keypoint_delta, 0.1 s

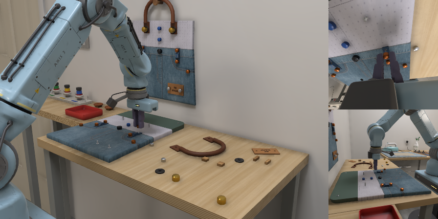R -91 342 1051, 0 100 0, 76 0 -65, 12. Camera 393, 0 27 96, 100 1 0

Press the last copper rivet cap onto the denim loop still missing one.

R500504500509500492491500508
